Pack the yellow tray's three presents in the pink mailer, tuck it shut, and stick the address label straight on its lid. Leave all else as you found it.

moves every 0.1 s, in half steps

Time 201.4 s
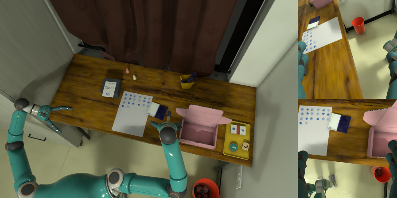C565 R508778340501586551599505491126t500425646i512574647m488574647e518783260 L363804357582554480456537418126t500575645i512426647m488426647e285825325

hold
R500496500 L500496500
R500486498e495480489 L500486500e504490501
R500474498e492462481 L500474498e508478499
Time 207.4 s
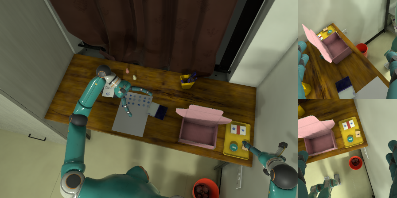C565 R602734295516584551588511454126t500425646i512574647m488574647e581729206 L476761361570551450431534436126t500575646i512427647m488427647e395775346

R474504566528506529500 L526518497462486501500t500495501i500504501m500504501
R469500578535510536500 L530518498452482502500t500498500i500502500m500502500
R468494583539512542500 L532522496446482503500t500495502i500504502m500504502
R468492585540512544500t500501500i500499500m500499500 L530522496442482503500t500499499i500502499m500502499
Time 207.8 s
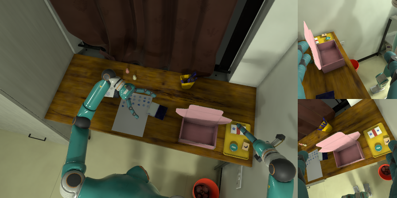C565 R595733312499571570577545455126t500425646i512574647m488574647e584731208 L482765360576533444439506421124t500570647i512430648m488430648e396783345

R470486582540512545500 L528522499440482505500t500495501i500504501m500504501
R473482578538514548500 L524522501440482505500t500500499i500500499m500500499
R479480573538514548500 L520520502442484507500t500497501i500502501m500502501
R482478571538514548500t500501500 L516520502440484507500t500491502i500507502m500507502
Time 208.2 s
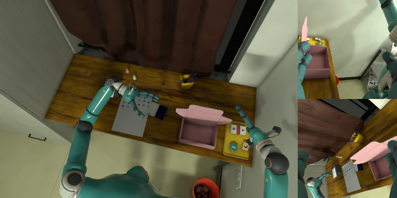C565 R589729329486546588551579466126t500426646i512573647m488573647e585733210 L488768360582512444451467420118t500568647i512432648m488432648e397793342

R488476568536514548500 L515520504440486507500t500499500i500500499m500500499
R492478565536514550500i500499500m500499500 L513520504440488507500t500493501i500505501m500505501
R497478561536514550500 L511518505441488509500t500503498i500498498m500498498
R501478556536514548500 L508518503441488509500t500500499i500500499m500500499
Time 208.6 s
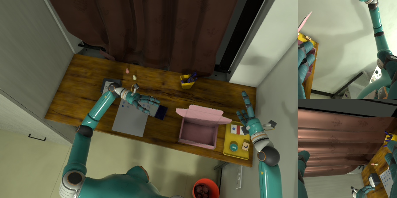C565 R587723343484516597514598486126t500427646i512572647m488572647e588735214 L490772361587494452461431439110t500563647i512436648m488436648e395803338

R504480552534516548500 L506514503438490508500t500492501i500507501m500507501
R506484550534516548500 L506514503438490508500t500498499i500503499m500503499
R505486544536516544500t500504501i500497501m500497501 L504512503442492507500i500503499m500503499
R505490540533516542500t500501500i500501500m500501500 L504510503444492507500t500502499i500498499m500498499
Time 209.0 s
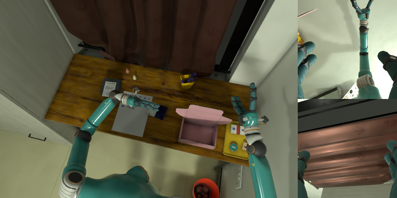C565 R589720353495487599480597511125t500429646i512571647m488571647e590736220 L492775362591480464469409473104t500561646i512440647m488440647e391811333

R504496534534516544500t500503501i500498501m500498501 L504508503442494507500t500502499i500500499m500500499
R505502528536516546500t500500499i500500499m500500499 L504508503440494505500t500498500i500503500m500503500
R500506520536518548500t500502500i500498500m500498500 L504506503440494505500t500489501i500510501m500510501
R497510512536518548500t500500499i500500499m500500499 L504506501440494505500t500495500i500505500m500505500
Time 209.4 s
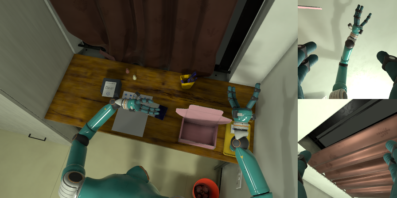C565 R590720358516465592451578538122t500430646i512570647m488570647e594741229 L493776363594472479474404514095t500556647i512444647m488444647e387816329

R495518505536518548500t500502500i500499500m500499500 L504504500438494504500i500503500m500503500
R490520497536516548500t500500499 L504504501438494504500i500502499m500502499
R488524487534516550500i500499500m500499500 L506502501438496502500t500500499
R489528479532514550500m500499500 L506502501440494501500t500498500i500504500m500504500
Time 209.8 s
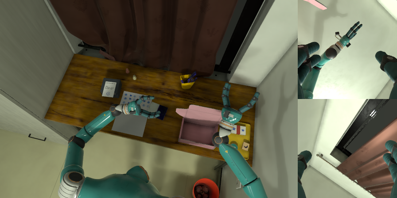C565 R588724357538454580435549559121t500431645i512569647m488569647e597751242 L494777364595468495475417550092t500556646i512447646m488447646e381817326

R493532475531514553500 L506502501440494501500t500496500
R499534472531512553500t500501501i500499500m500499500 L506502501437494500500t500494500i500505500m500505500
R502538469529512553500 L506502501437494500500t500499500i500502500m500502500
R508542469527510555500i500499500m500499500 L506502501439494499500t500497500i500504500m500504500
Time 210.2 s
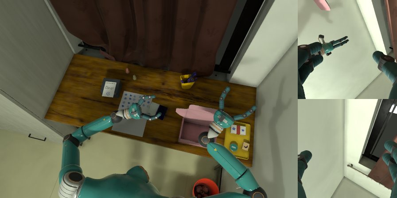C565 R589732350565460564430502572119t500431646i512568647m488568647e597760252 L496777365594471516472452583083t500552646i512451647m488451647e375813327

R512544470525510557500t500503501i500499501m500499501 L506502501439494499500t500497500
R519548472523510558500t500501500i500499500m500499500 L506504499439492499500i500504500m500504500
R523550475523510556500t500502500i500498500m500498500 L506506499439490497500t500496500i500503500m500503500
R526554479521510556500t500500499i500500499m500500499 L506506501439490497500t500497500i500504500m500504500e500472516
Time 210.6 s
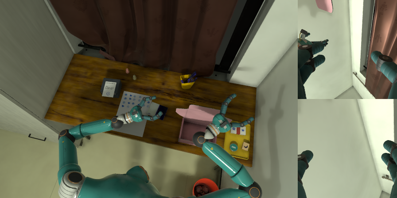C565 R593744344582481554443462573115t500433646i512566647m488566647e596768258 L497779365592481533465494594076t500548646i512455647m488455647e371804331

R530556482521510558500t500503500i500499500m500499500 L506506501439490497500t500497500
R532558484521510558500t500500499e498528502 L506508499439490497500t500497500i500505500m500505500
R535562488521510558500t500502500i500498500m500498500 L506508499439488495500t500497500
R537562489521510556500t500499500i500499500m500499500 L506506499441486495500t500497500i500505500m500505500
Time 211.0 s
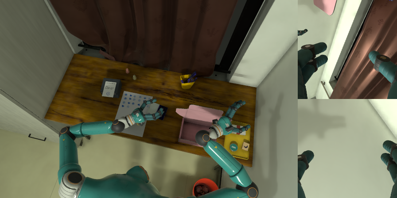C565 R600757340588510547472432567113t500435645i512565647m488565647e595775259 L498781366589497546458536583068t500544646i512459647m488459647e373800334

R538568495521510556500 L506510501441484495500t500496500i500503500m500503500
R540568497521512556500 L506508503441482493500t500495500i500504500m500504500
R538570499521512558500 L507508505442480491500t500495500
R538570501521512556500t500501500 L507506505443480493500t500495500i500504500m500504500
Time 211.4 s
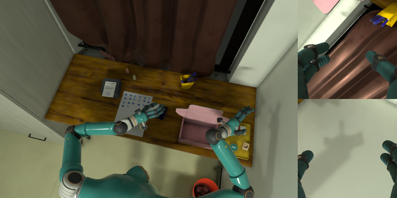C565 R609773340581539544510418556114t500434646i512564647m488564647e594785258 L499783367582514556452569553059t500539646i512463647m488463647e381801336

R537572504523514556500t500504501i500498500m500498500 L509506507442478491500t500495500
R535574506523514556500t500501500i500500499m500500499 L509506509444476491500t500493499i500506499m500506499
R533578508523514554500t500502500i500499500m500499500 L511508511444474491500t500498500i500502500m500502500
R531578508523514554500t500499500i500501500m500501500 L515506510444474489500t500495499i500504500m500504500e562496511
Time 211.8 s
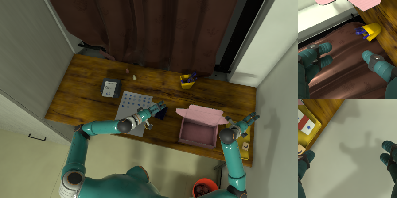C565 R616790341565562544549422539110t500436646i512564647m488564647e590797257 L501785368573534559451587511049t500534645i512467646m488467646e392803337

R529578508523516554500t500499500 L519508510446474488500t500489498i500508499m500508499
R525576509523516554500 L522510511446472490500t500496500i500504500m500504500
R522576511525516553500i500499500m500499500 L526510511446472490500t500495499i500505499m500505499
R520578512525518553500e474542499 L529512510446472488500t500501501i500500501m500500501
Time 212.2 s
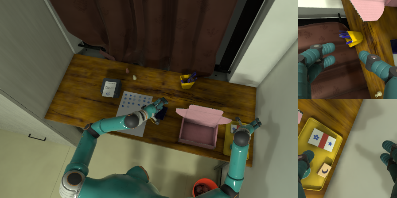C565 R620807343542576550581444518112t500435646i512564647m488564647e585809258 L506788371565552556461586466037t500527644i512473646m488473646e407802338

R516578512522520552500 L533516510446470488500t500498500i500501500m500501500
R514574512522520552500t500501500 L535518510448468490500t500501501i500500501m500500501
R511570511522520548500t500504500i500498500m500498500 L539524509449468492500t500497500i500503500m500503500
R507562509519518542500t500501500i500500499m500500499 L541526507449470494500t500500501i500501500m500501500
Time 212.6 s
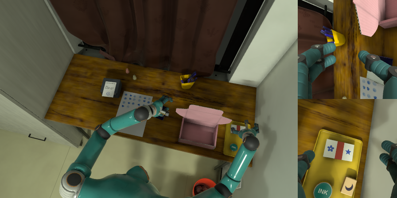C565 R623823346520579558597476498108t500437646i512562647m488562647e579816259 L514793372556568546479566428035t500526645i512474646m488474646e422800336

R505550507516516534500 L541530503453472496500t500497500i500502500m500502500
R503542508513514527500i500501500m500501500 L537532504459472495500t500491497i500507498m500507498
R502524504508508515500 L529528503467476496500t500499500i500501500m500501500
R500510502503502506500 L522522501476484499500t500495499i500505499m500505499
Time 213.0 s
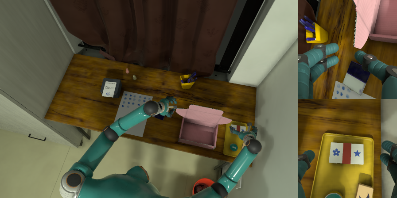C565 R623830347512577563599493489110t500436646i512563647m488563647e575821260 L521799373551579535496543410027t500521644i512478646m488478646e433797333

L514512500486490500500t500504502i500499501m500499501
hold
Lt500503501
hold
hold
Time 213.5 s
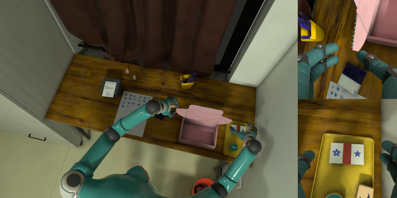C565 R623830348512577563599493489110t500436646i512563647m488563647e575821260 L522800373550580533498539408030t500524646i512477646m488477646e436796332

hold
R500514502t500501500i500499500m500499500
R503532506t500503500i500497500m500497500
R503554510t500504500
R504566514500502500500t500502500
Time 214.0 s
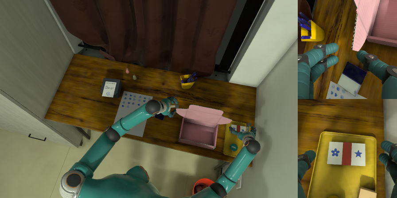C565 R623836349512577563599494490105t500439646i512561647m488561647e573822260 L522800373550580533498539408030t500524645i512477646m488477646e436796332

R504562514t500502500i500497500m500497500
R503546512t500500499i500497500m500497500
R501528508t500503499i500496500m500496500
R501518506t500501500i500498500m500498500
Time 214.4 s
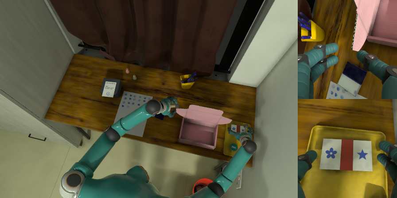C565 R624847351512577563599494489100t500441645i512558647m488558647e571824260 L522800373550580533498539408030t500524646i512477646m488477646e436796332

Rt500506501i500495501m500495501
Rt500500501i500498500m500498500
Rt500504500i500495500m500495500
Rt500504499
